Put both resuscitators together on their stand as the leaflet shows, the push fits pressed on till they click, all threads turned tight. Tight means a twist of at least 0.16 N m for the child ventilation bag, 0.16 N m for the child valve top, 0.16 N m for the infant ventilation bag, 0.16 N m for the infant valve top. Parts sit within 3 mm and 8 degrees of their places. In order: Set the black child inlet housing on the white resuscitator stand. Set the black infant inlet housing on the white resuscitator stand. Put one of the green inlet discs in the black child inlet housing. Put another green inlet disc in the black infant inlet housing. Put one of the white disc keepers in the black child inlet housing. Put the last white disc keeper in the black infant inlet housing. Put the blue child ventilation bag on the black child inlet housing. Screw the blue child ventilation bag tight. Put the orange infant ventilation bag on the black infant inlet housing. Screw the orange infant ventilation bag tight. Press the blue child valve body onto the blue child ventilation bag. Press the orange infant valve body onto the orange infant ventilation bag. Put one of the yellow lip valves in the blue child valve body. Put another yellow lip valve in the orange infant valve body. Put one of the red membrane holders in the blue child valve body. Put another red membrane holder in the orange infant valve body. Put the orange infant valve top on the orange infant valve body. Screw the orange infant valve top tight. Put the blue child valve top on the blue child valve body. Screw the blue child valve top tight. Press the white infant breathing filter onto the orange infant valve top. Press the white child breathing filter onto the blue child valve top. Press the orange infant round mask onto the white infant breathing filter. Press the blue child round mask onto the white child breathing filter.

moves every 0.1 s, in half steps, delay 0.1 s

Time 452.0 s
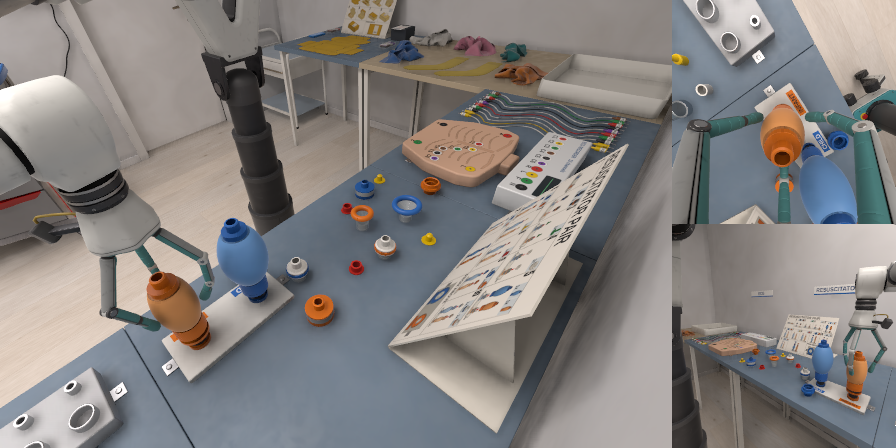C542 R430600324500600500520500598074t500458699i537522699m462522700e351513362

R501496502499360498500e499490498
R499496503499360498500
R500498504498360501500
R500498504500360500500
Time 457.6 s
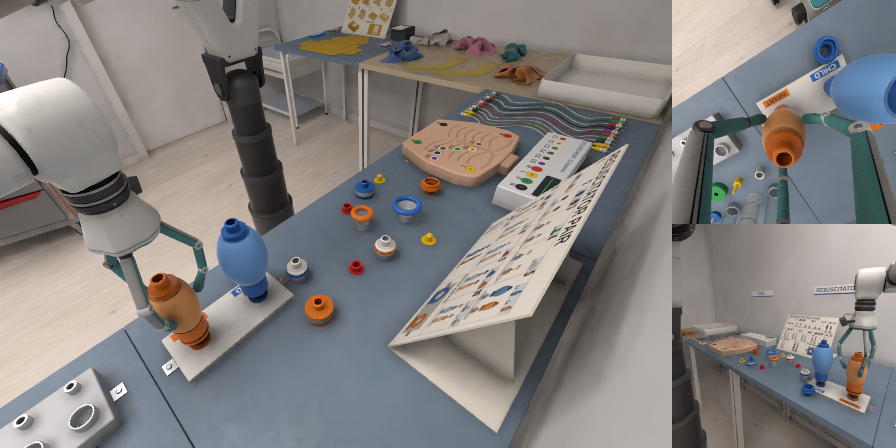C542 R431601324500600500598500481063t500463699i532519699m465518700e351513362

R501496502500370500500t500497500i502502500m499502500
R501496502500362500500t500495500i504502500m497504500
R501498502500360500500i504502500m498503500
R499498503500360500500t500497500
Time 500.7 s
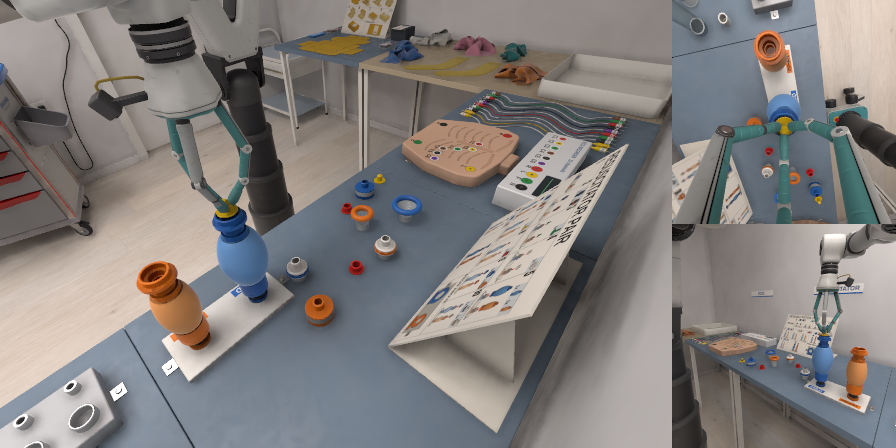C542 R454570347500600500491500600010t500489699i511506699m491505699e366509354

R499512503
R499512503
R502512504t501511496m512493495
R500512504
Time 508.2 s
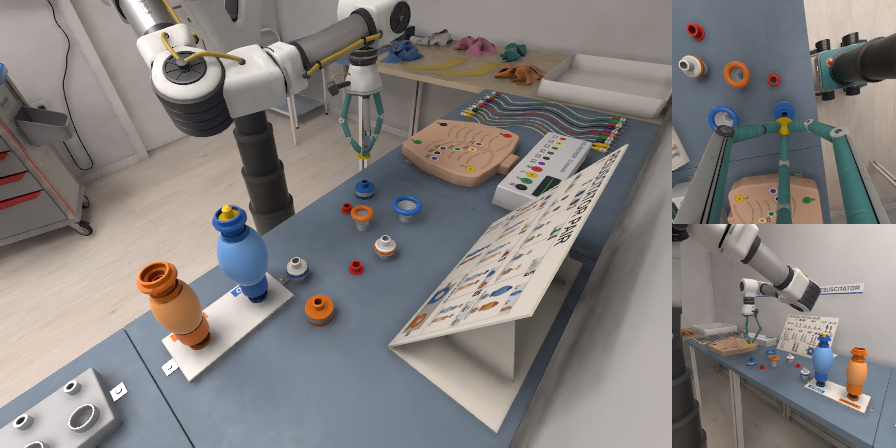C542 R511596428501600500491500600010t500489699i510506699m490506699e445536370

R421438403
R420442402
R419444400
R418446398
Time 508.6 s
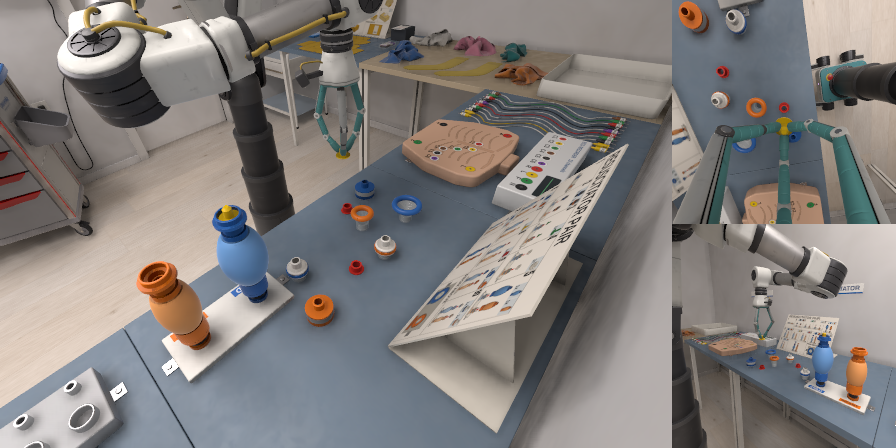C542 R498585411501600500491500600010t500489699i510506699m490506699e428526357

R418448398
R418450396
R418452396
R416454397
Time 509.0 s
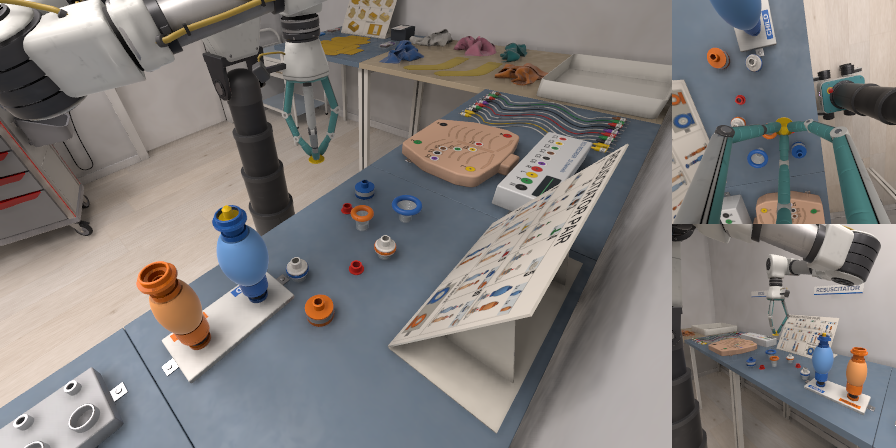C542 R484577393501600500491500600010t500489699i510506699m490506699e407518350

R416456397
R415458395498500501500m514493494
R415462395
R416464393
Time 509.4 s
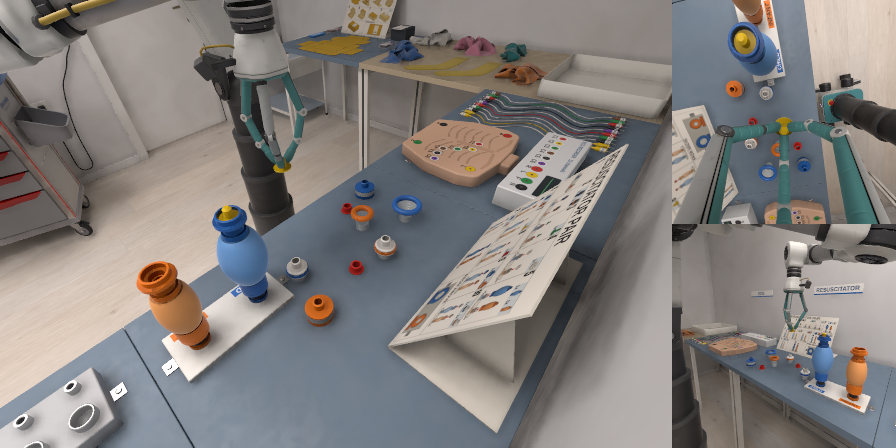C542 R470569374500600500491500600010t500489699i510506699m490506699e386511349

R416466393
R416468393
R414472394
R414478394
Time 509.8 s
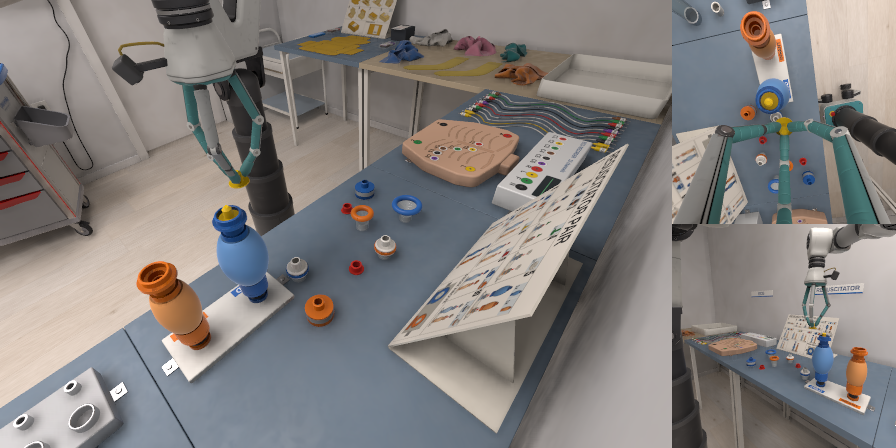C542 R455564355500600500491500600010t500489699i510506699m491506699e368505353

R413486392
R414500394
R419518400
R433542417
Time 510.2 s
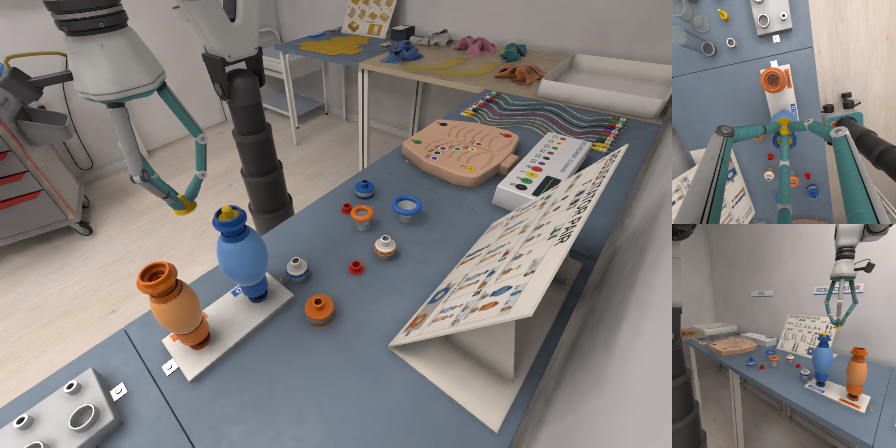C542 R441562336500600500491500600010t500489699i510506699m491506699e355500358

R450560438
R470566464
R486558485
R495538498
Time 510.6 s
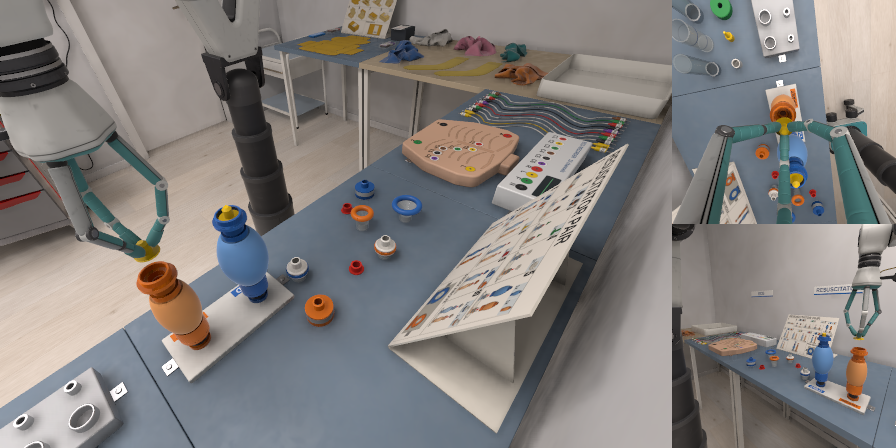C542 R431571324500600500491500600010t500489699i510506699m491506699e350500360

R499518503
hold
hold
hold
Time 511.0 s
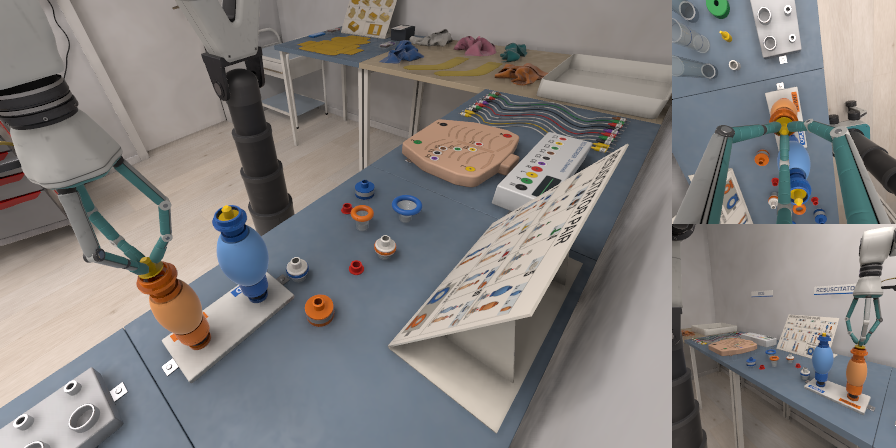C542 R431576323500600500491500600010t500489699i510506699m491506699e350500361

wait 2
Rm513492495
R502500504
R502504504
R502508504
R500510504
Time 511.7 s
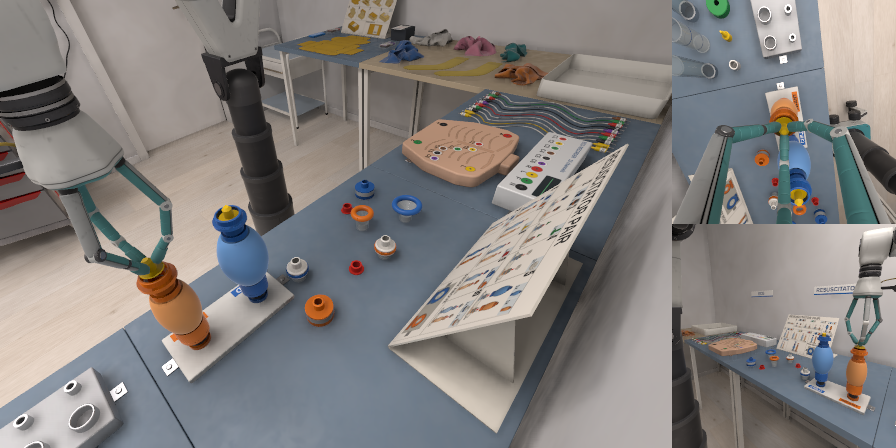C542 R431576323500600500491500600010t500489699i510506699m491506699e350501361

R500510504
R500510504
R499512503
R499512503
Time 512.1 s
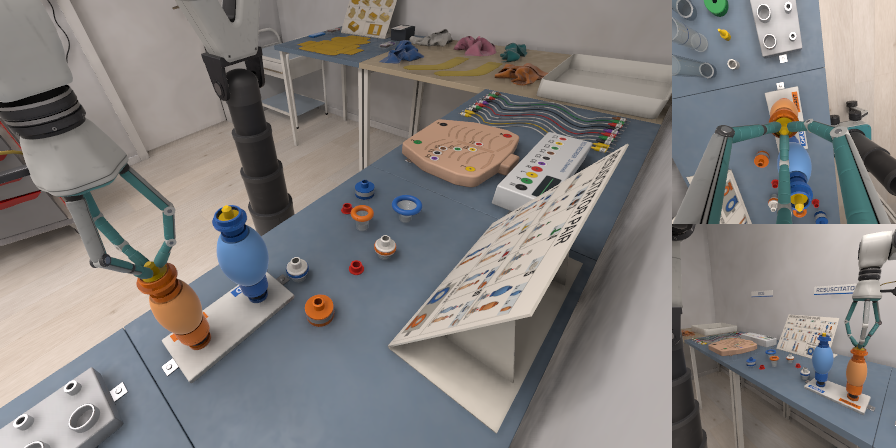C542 R431578323500600500491500600010t500489699i510506699m491506699e350501361

R500512504
hold
R499498503
R501496502
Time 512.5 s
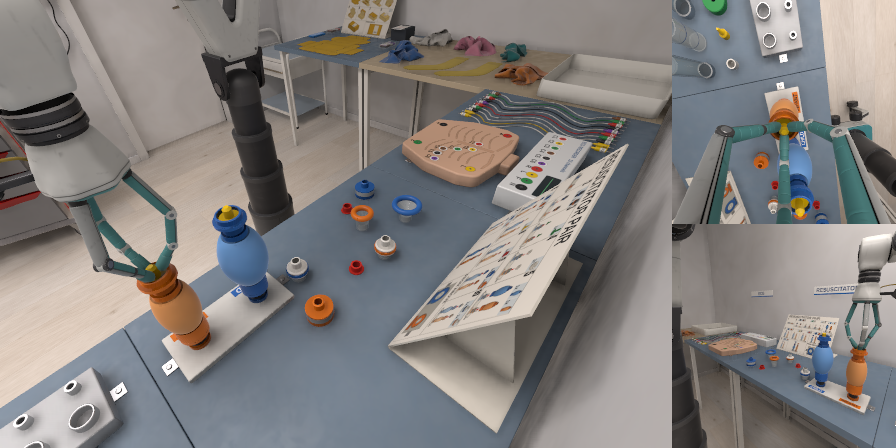C542 R431580323500600500491500600010t500489699i510506699m491506699e350501361

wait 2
R500498504
hold
Rt500510496i487491494
Rt500505499i494496498m506496498
Rt500499500i500500501m499500500
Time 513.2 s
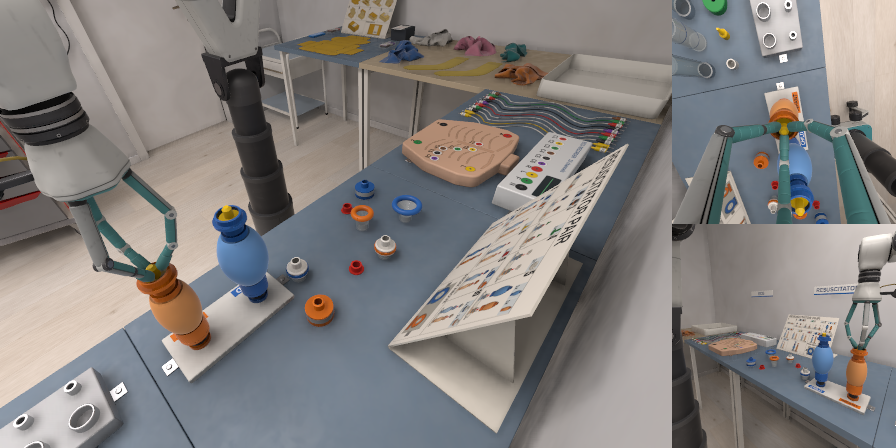C542 R431580323500600500491500600012t500487699i511507700m489507699e350501361

Ri501501500m499501500
Rt500499500i501501500m499501500
Rt500498500i502501499m498501500
Rt500500499i500500499m500500499
R502482504t500495500i505502500m495502500
R500458504t500496500i502501500m498501500
R503440514t500494501i506503501m494503501
R507434532t500492500i507504500m493504500
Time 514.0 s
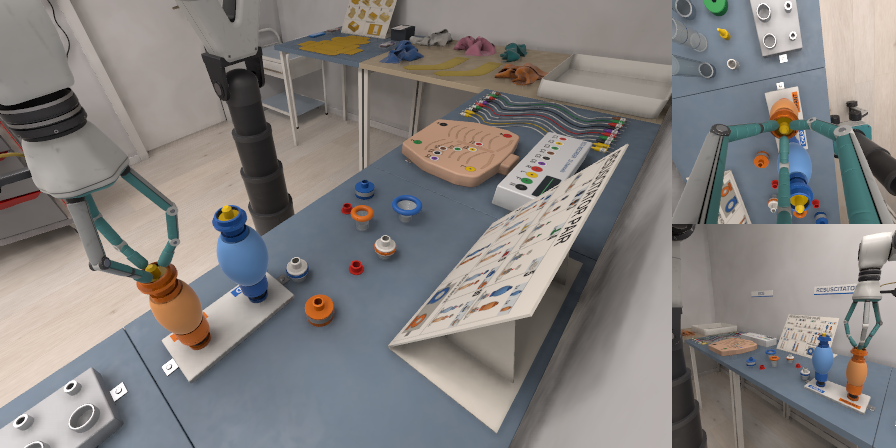C542 R431578323500600500491500600021t500483699i515509699m486509699e350501361

R515446560t500493500m493504500
R523466589500502500500i504502500
R532488614500504500500
R537508629500506500500
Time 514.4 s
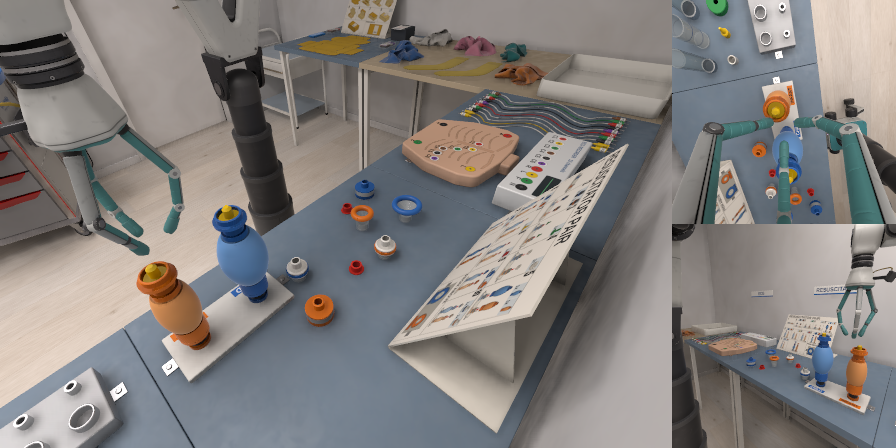C542 R433569331500600499491501600037t500475699i521512699m479513699e349499361

R542522634500510500500
R546532634503512501500
R550536629503514501500
R554540627502516499500
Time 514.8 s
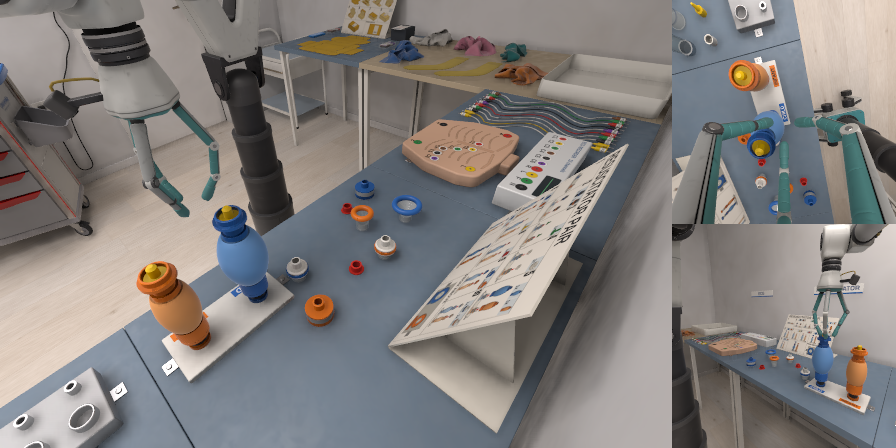C542 R439572353500600499497501600038t500475699i522513699m478513699e351501360

R561542624502516499500e563542474
R568544620500518500500
R577546611500518500500
R583550606500518500500
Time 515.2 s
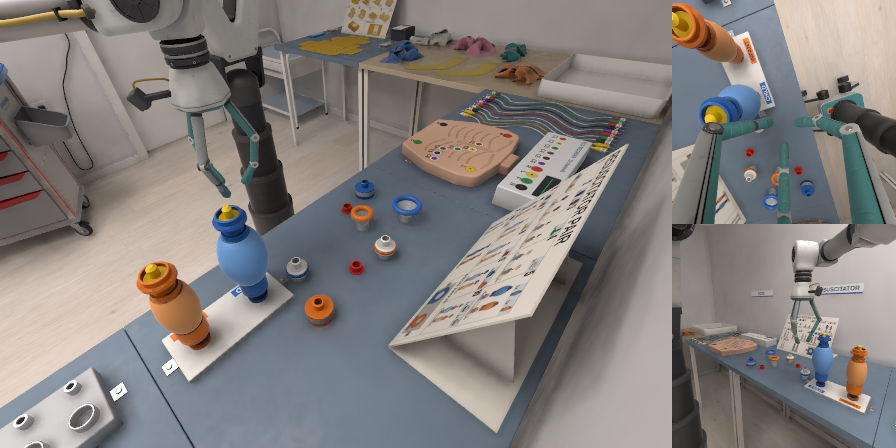C542 R449579373500600499506501600038t500475699i522513699m478513699e363509355

R590554597502518499500
R595556593502518499500
R600556586500516500500
R602558580500514500500
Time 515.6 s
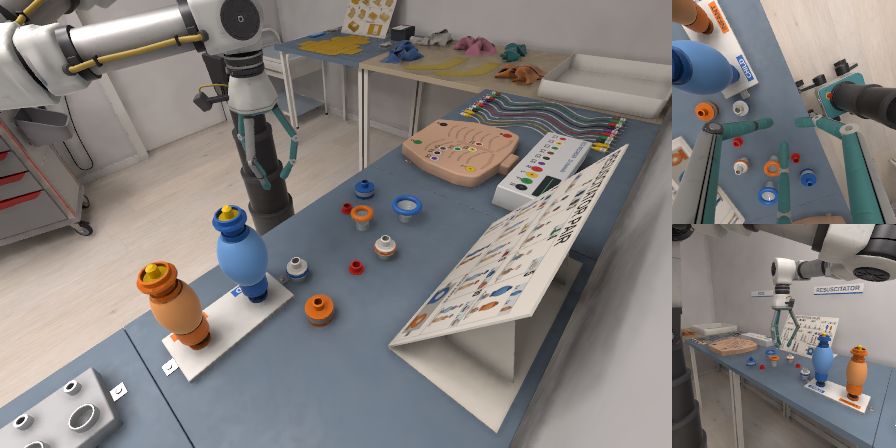C542 R464588390500600500517500599038t500475699i522513699m478513699e385522352

R604560575499512498500e619558522
R604566571499510498500
R602572567
R597580563
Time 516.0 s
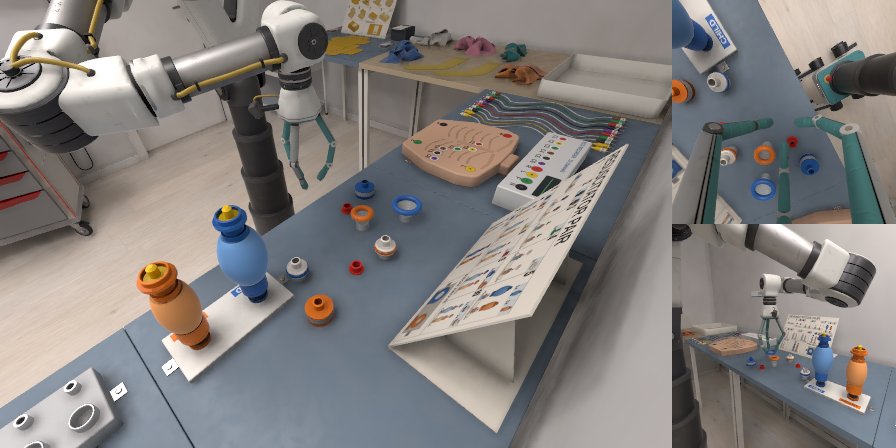C542 R481599403500600500524500597038t500475699i522513699m478513699e408533356

R586588553
R571596542
R550592531
R528578519
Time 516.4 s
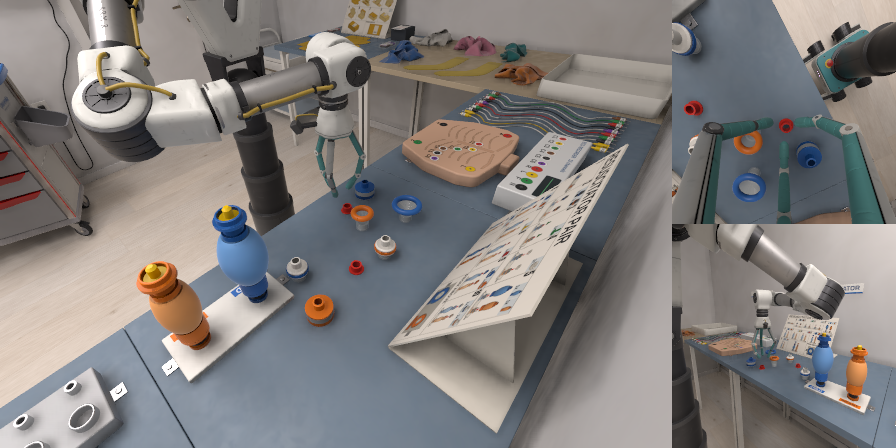C542 R497614412499600500525501597038t500475699i522513699m478513699e423543364

R512552510
hold
R501508502
hold
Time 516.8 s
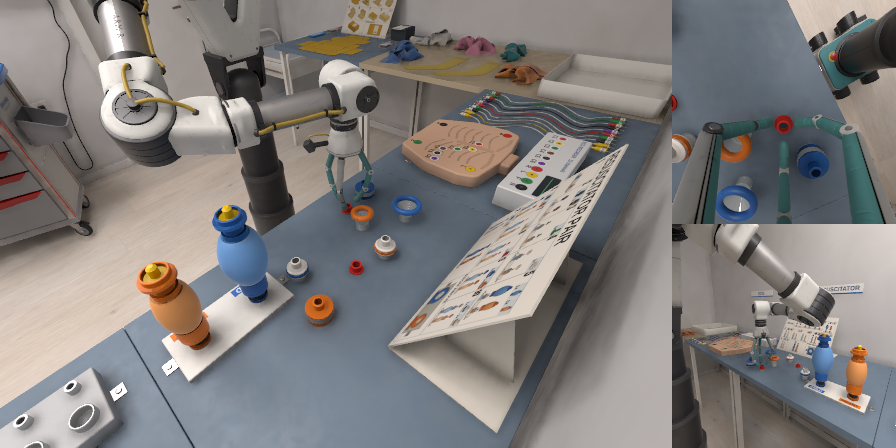C542 R500625414500600500525500597038t500475699i522513699m478513699e425547368

hold
hold
R499508503t500503500i498499500m502499500
R499516503t500504499i495497499m504497499
R499518503t500501500i499499500m501499500
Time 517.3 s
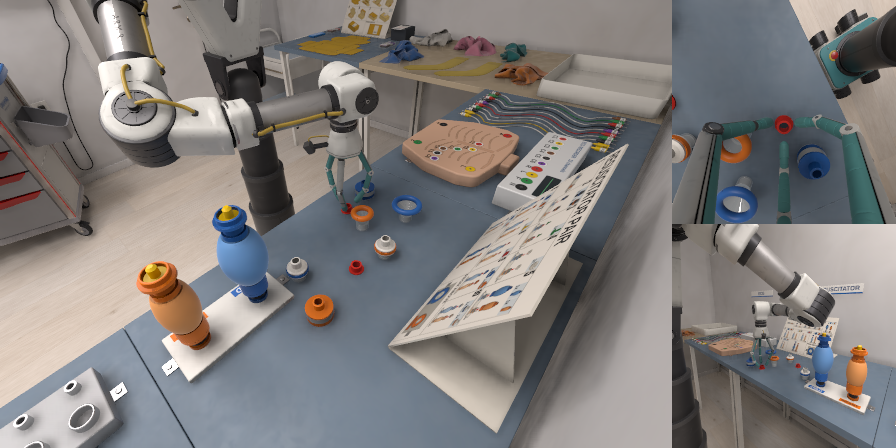C542 R500625414500600500525500597037t500475699i521512699m478513699e425547368

R500514504t500504500i496498500m503498500
R500508504i497498501m503498501
Rt500504500
Rt500504500i496498500m504498500
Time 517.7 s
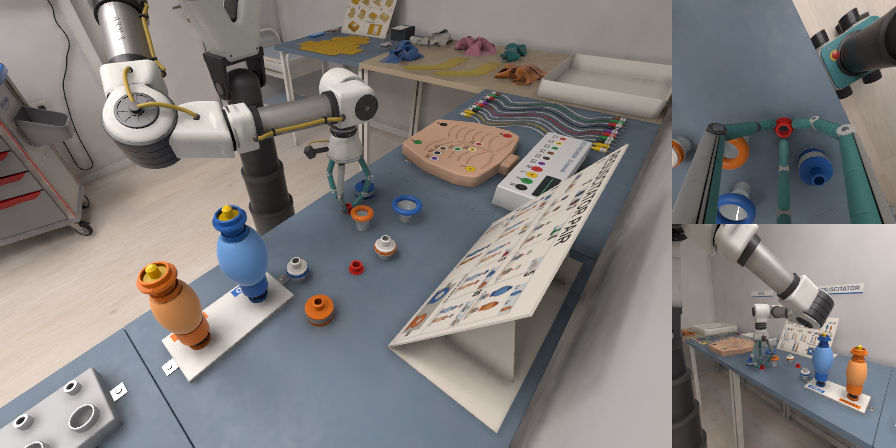C542 R500628414500600500525500597027t500480699i517510699m482510699e425549368

Rt500504501i495497500m505498500
Rt500504500i495497500m505498500
Rt500501499i497498499m503498499
Rt500505497i492495496m508495496
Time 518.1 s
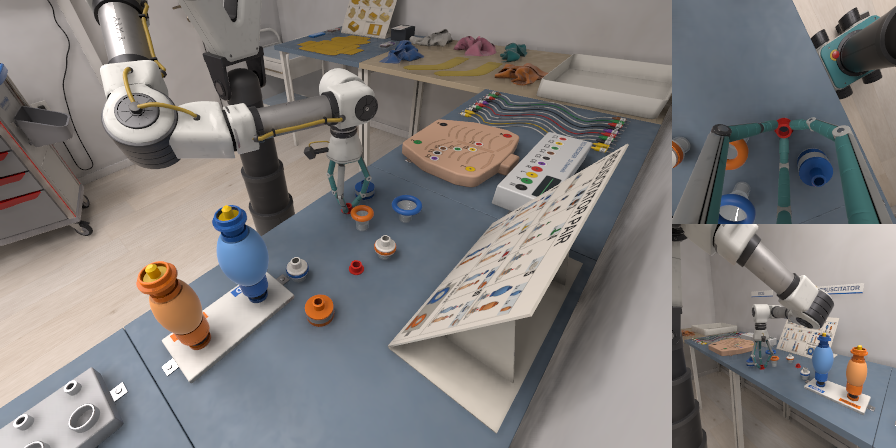C542 R500628414500600500525500597020t500483700i514508700m485509700e425549369

R501496502t500510496i487493494m513492494
R497474499t500511497i486493495m513492495
R495448494i486493495
R485422479500502500500
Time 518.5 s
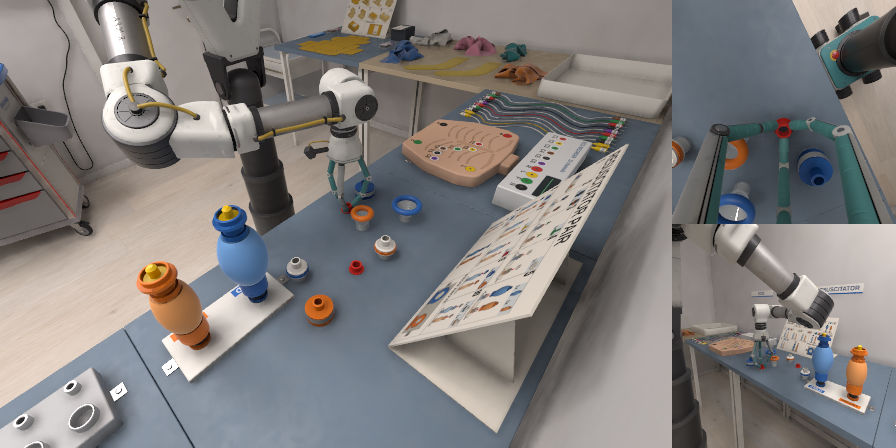C542 R500628414500600500525500597018t500484699i513507699m486508699e425548368

R471404461
R456398441i487492495e449440450
R447398431
R442402422
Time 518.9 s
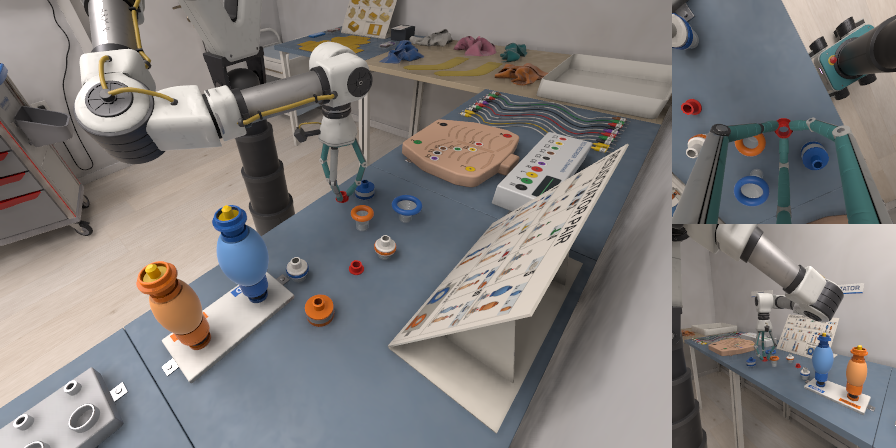C542 R496613408501600500526500597018t500484699i513508699m486508699e420542362

R440406418
R438410415
R436412414
R435414412
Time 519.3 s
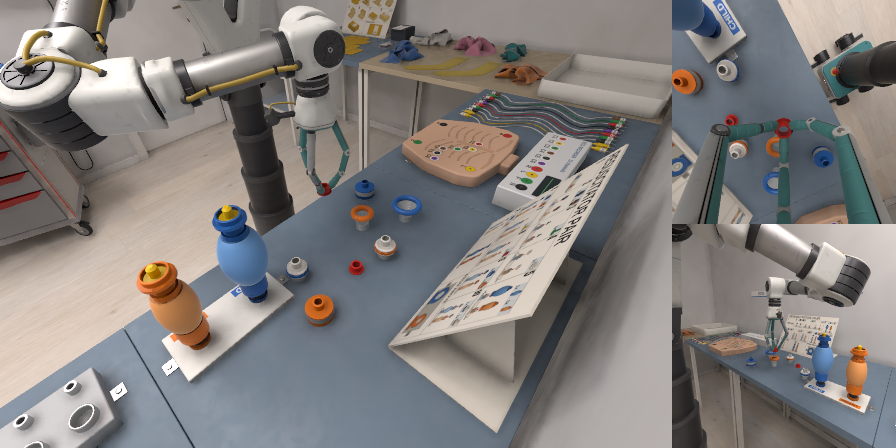C542 R486597394501600500526500597018t500484699i513508699m486508699e407531355

R434416410
R434418410
R434420410
R433420409
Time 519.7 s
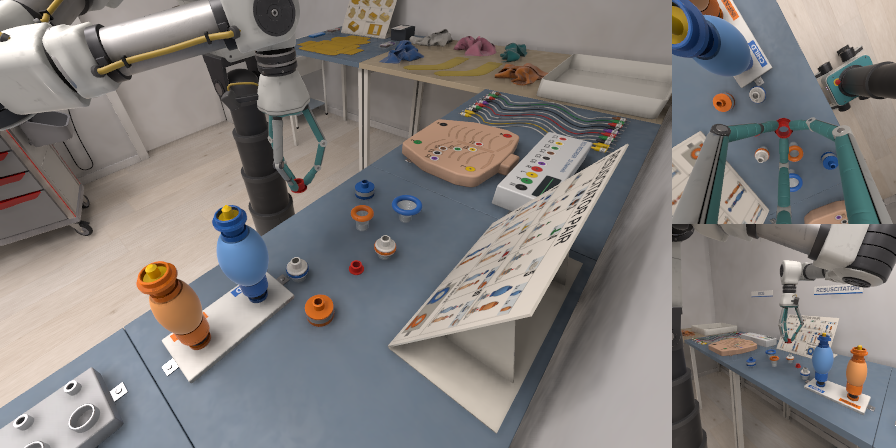C542 R475583378501600500526500597018t500484699i513508699m486508699e391521351

R432422407
R432426407
R433432409
R439446417
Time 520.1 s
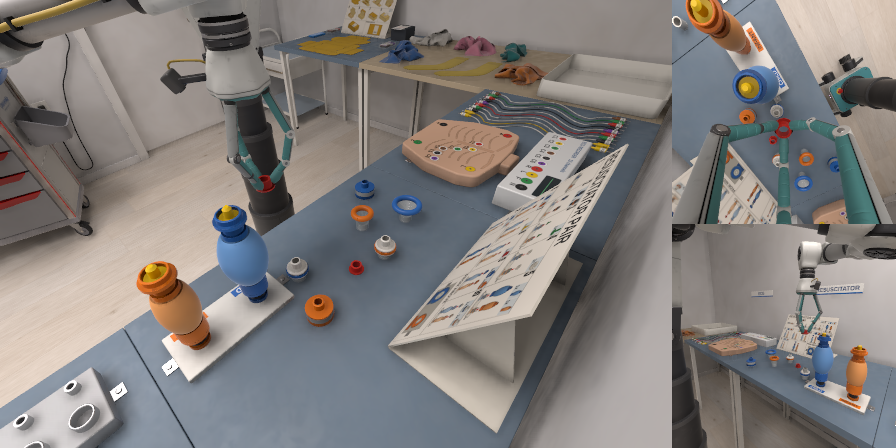C542 R464571362500600500526500597018t500484699i513508699m486508699e377512351

R446466429
R461494450
R476516470
R489520488
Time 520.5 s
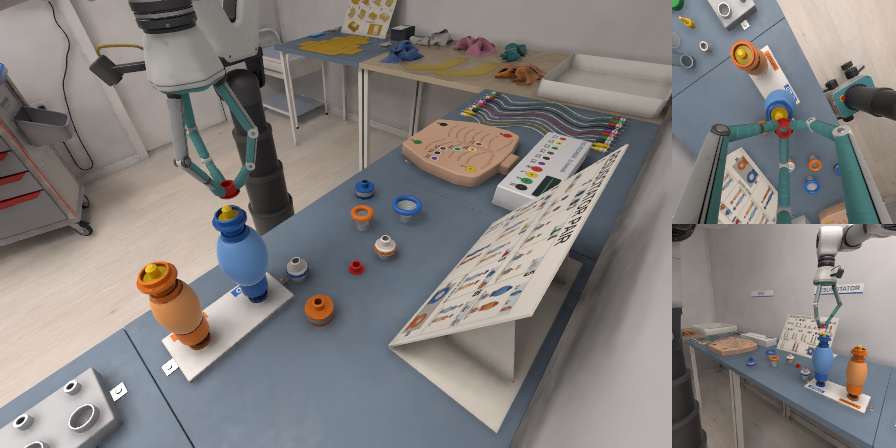C542 R455564349500600500526500597018t500484699i513507699m486508699e367506353

R496512497
hold
hold
hold
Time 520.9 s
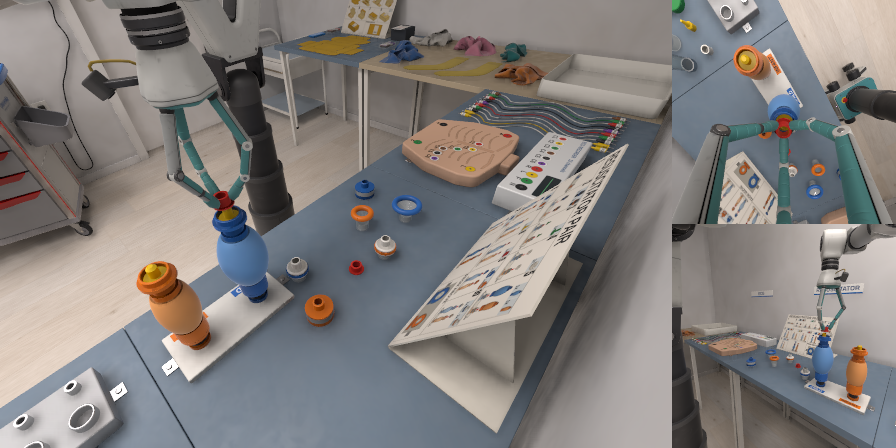C542 R453567347500600500526500597018t500484699i513507699m486508699e366507354

R502500504
R502506504
R500510504
R500512504
R498512505
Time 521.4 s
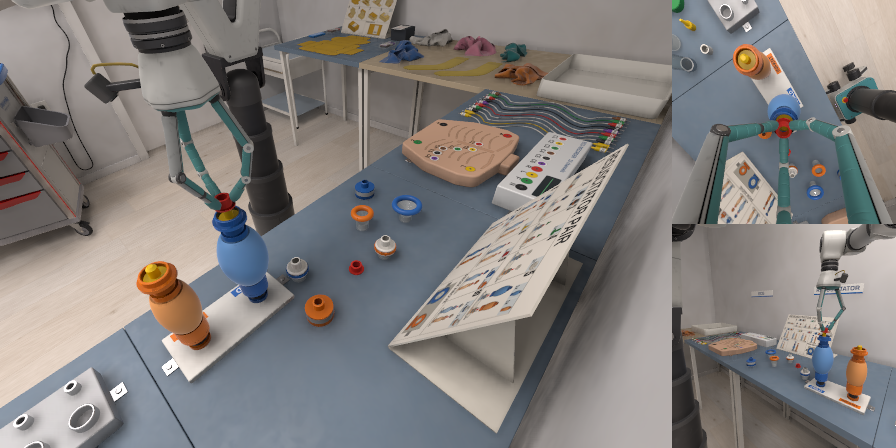C542 R453568347500600500526500597018t500484699i513508699m486508699e366507354

R500512504
R500512504
R501512502
R501512502
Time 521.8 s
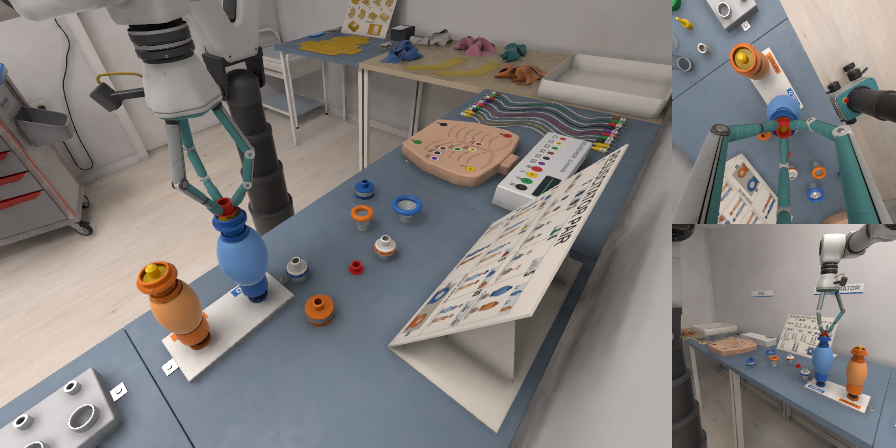C542 R453571347500600500526500597018t500484699i513507699m486508699e365508354

R499512503
R500512504
R500512504
R500510504e492492502
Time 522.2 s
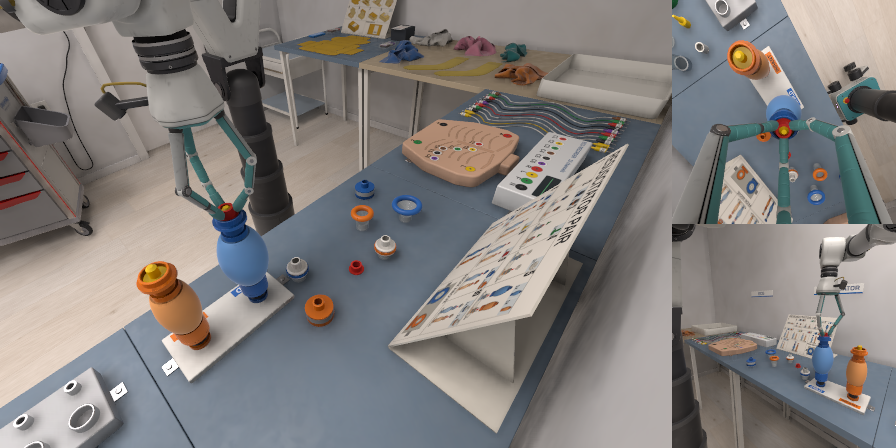C542 R453573347500600500526500597018t500484699i513507699m486508699e365508354

Re492492502
R501496502e496502502
hold
hold
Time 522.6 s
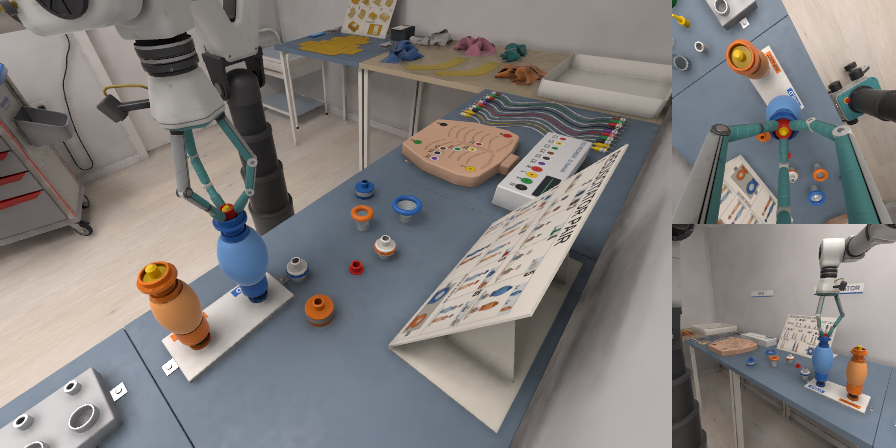C542 R453573347500600499526500597018t500484699i513507699m486508699e365508354

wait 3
Rt500506498i491495497m509495497
Rt500501499i498499499m502499499
Rt500499500i501500500m499500500
Rt500499500i501501500m499501500
Rt500498500i501501500m498501500
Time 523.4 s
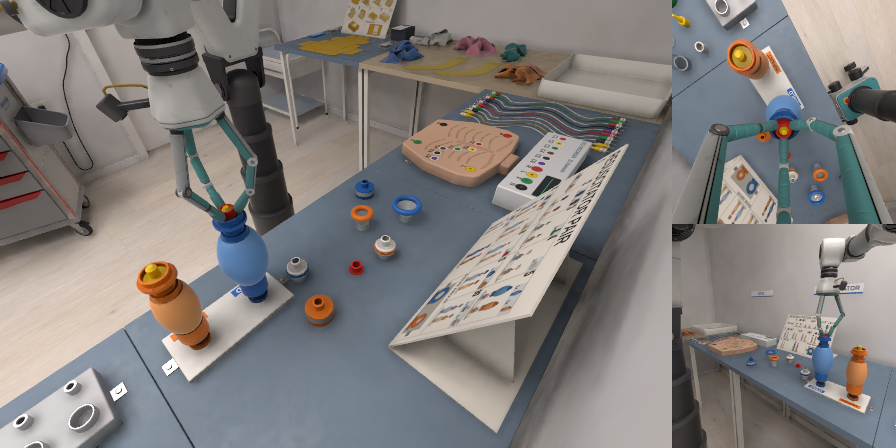C542 R453573347500600500526500597021t500483699i514508699m485508699e365508354

R499496503t500499500m499500500
R499480503t500495500i505503500m496502500
R502460504t500490500i510506500m491505500
R514454509t500492500i508505500m493505500
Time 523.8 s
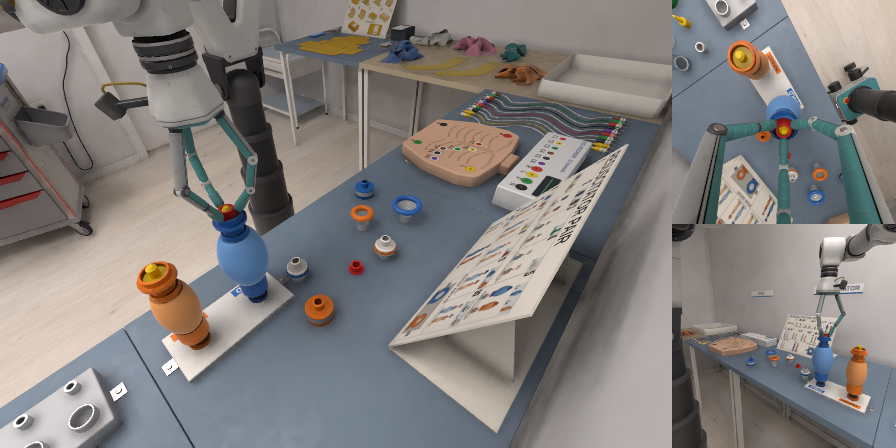C542 R453572347500600500526500597028t500479699i517510699m482510699e365508354

R532464515t500498500i503501500m498502500
R554496522500502500500t500501500
R572528526500506500500t500501501
R585556530500512500500i499500500
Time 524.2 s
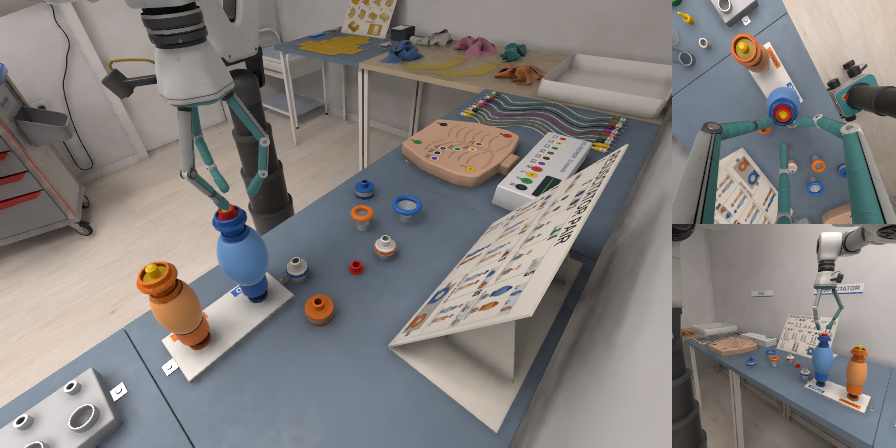C542 R459568349500600500527500596038t500474699i523513699m478513699e370509353

R591572532500516500500
R593580533500522500500
R593586533500526500500
R591588532499528498500
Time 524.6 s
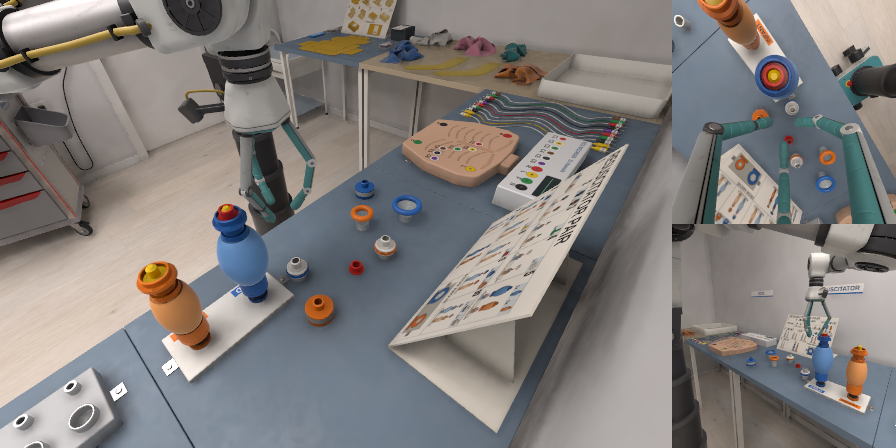C542 R474580354500600500536500593038t500474700i522513699m478513699e385516351

R588590531499528498500
R585594530497526499500
R584596531497524499500
R578600530499518498500
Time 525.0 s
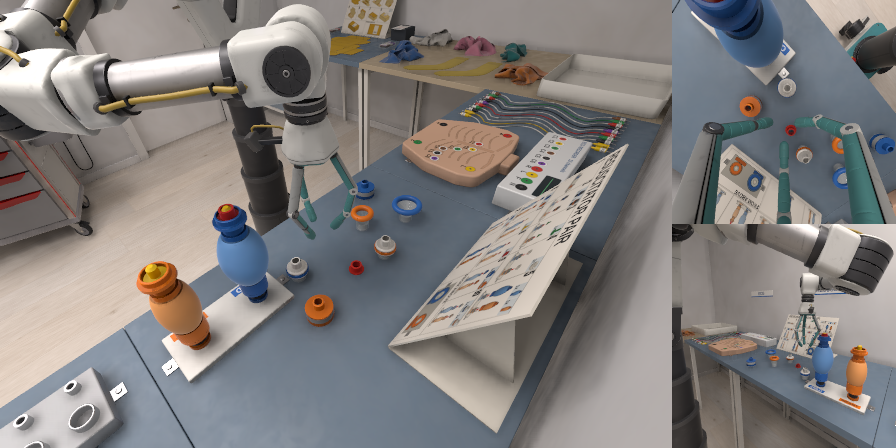C542 R489596358500600500551500586038t500474700i522513699m478513699e399526352

R572602526499514498500
R558602522
R545600517
R529584512
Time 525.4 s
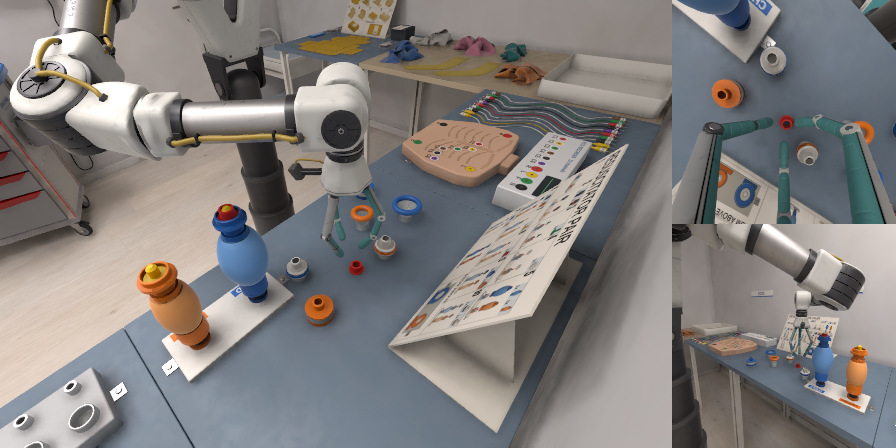C542 R501614362499600500557500582038t500474700i522513699m478513699e412534357

R515564508
R505538504
hold
hold
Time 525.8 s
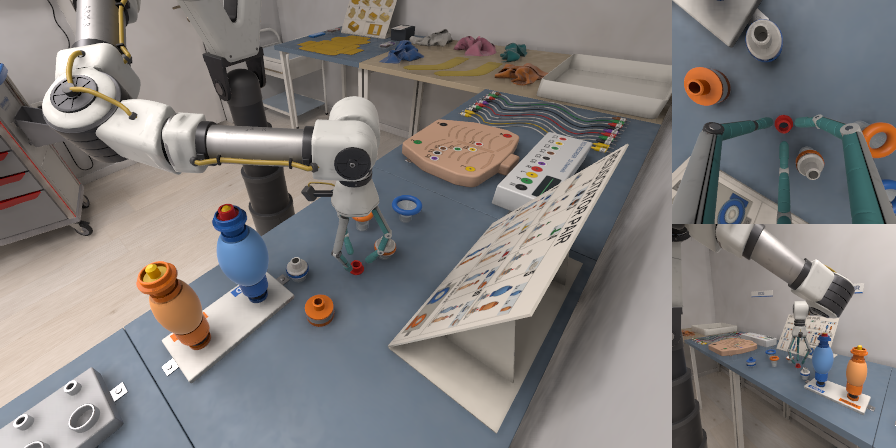C542 R504625363500600500557500582038t500474700i522513699m478513699e416540360

hold
hold
R501506502t500502500i499499500
R502516504t500506498i494496498m506496498
R502518504t500502500i499499501m501499501
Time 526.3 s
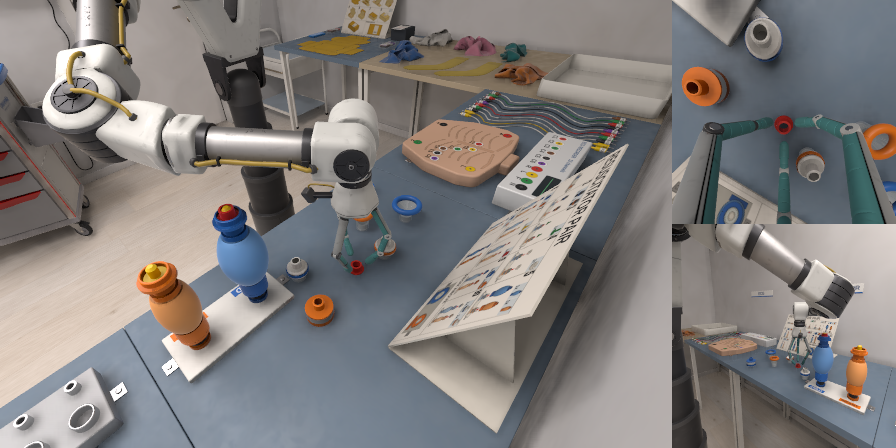C542 R504625363500600500557500582037t500475700i522513699m478513699e415540360

R500514504t500504500i497498501m503498501
Ri498499501m502499501
R499502503t500504500i495497500m504498500
Rt500504500i495497500m504498500
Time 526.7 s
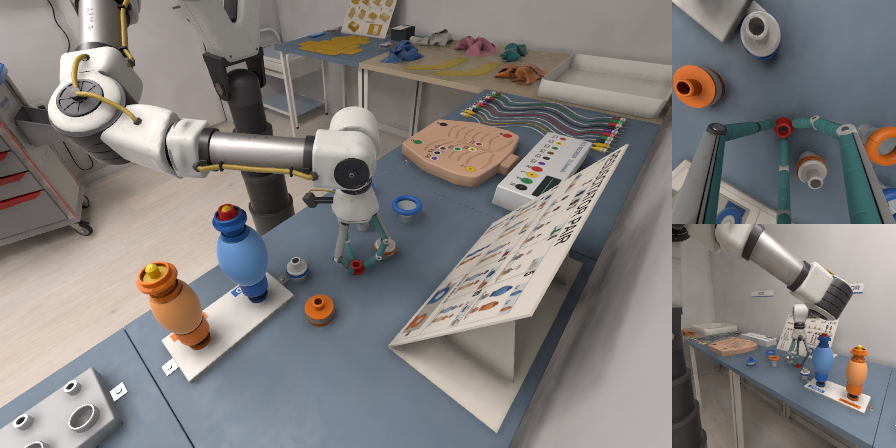C542 R504628363500600500557500582028t500480699i518510700m482510700e416541361

Rt500504500i495498500m504498500
Rt500504500i495497500m504497500
Rt500502499i495497498m504497498
Rt500506498i490494496m510494496
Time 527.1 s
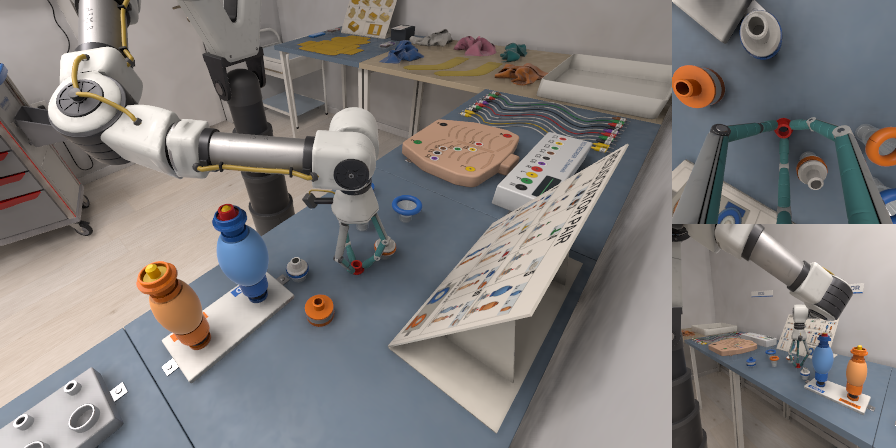C542 R504628363500600500557500582021t500483700i514508700m485509700e416541361

R500494500t500511496i486492494m515492494
R499472498m514493495
R494446492m513492495
R481420472
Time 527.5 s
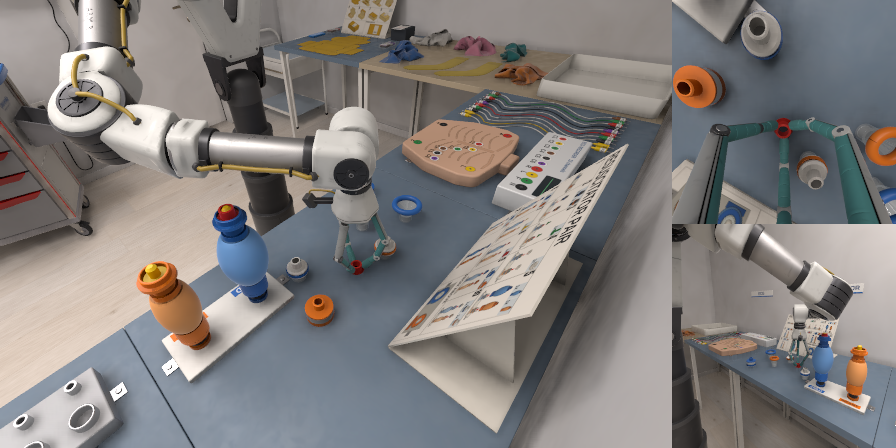C542 R504627363500600500557500582019t500484699i513507699m486509699e416541361

R466406450
R453404430
R445404418
R435412412
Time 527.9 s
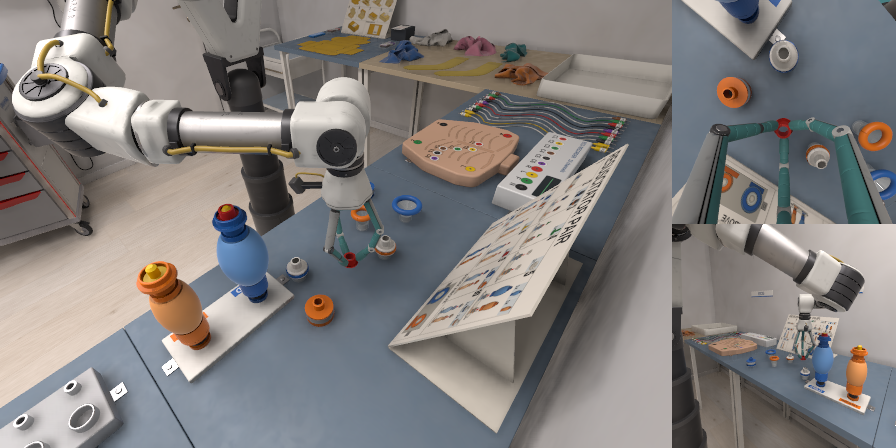C542 R499613356501600499557500582019t500484699i513507699m486508699e410534357

R431414409
R423418411
R419418416e431446484
R408418426
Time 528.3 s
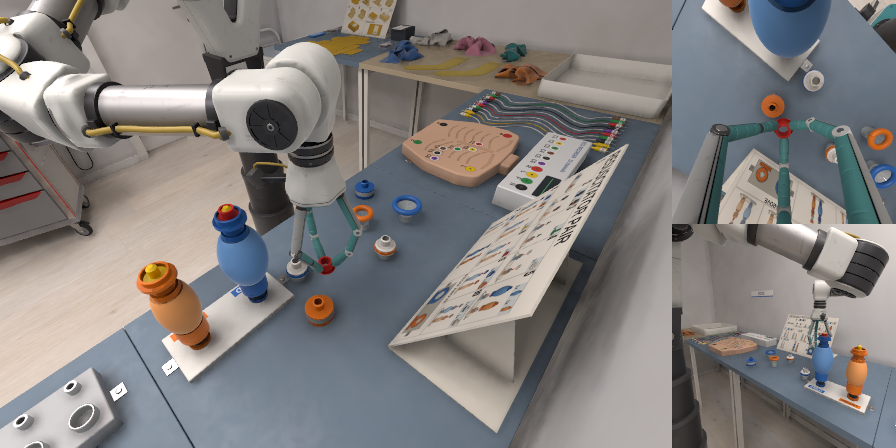C542 R488599340501600500557500582019t500484699i513507699m486508699e399526352

R402420436
R392424447
R385426460
R381428473
